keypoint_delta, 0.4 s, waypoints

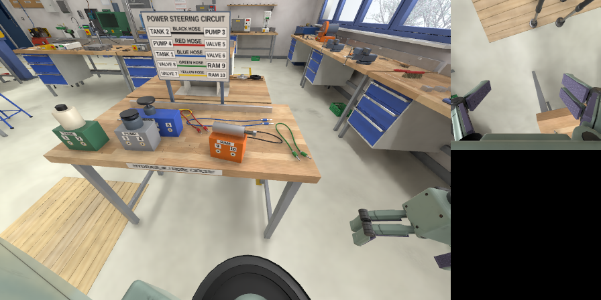R 324 333 86, 0 100 0, -93 0 37, 120. Base. Head 22 42. Camera 472, 0 67 74, 100 0 0

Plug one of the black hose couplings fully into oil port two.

R500500500504500499495500502 B502545523
